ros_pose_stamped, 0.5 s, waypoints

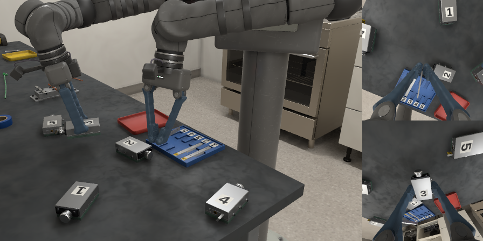R 516 -403 76, -12 18 -98, -84 -54 0, 49. L 542 -185 75, 22 -9 -97, -22 -97 4, 2. Camera 1195 77 437, -87 -28 -41, -30 95 -1
right_pose: {position: {x: 0.5164, y: -0.4025, z: 0.0757}, orientation: {x: -0.873, y: 0.475, z: 0.095, w: 0.051}}
right_gripper: {position: 0.0489}
left_pose: {position: {x: 0.5418, y: -0.1849, z: 0.0753}, orientation: {x: 0.987, y: -0.107, z: 0.115, w: 0.035}}
left_gripper: {position: 0.0023}

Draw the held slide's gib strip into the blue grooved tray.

right_pose: {position: {x: 0.5054, y: -0.4481, z: 0.0345}, orientation: {x: -0.936, y: 0.336, z: 0.097, w: 0.035}}
right_gripper: {position: 0.0393}
left_pose: {position: {x: 0.5132, y: -0.2106, z: 0.0498}, orientation: {x: 0.958, y: -0.267, z: 0.094, w: 0.039}}
left_gripper: {position: 0.0000}
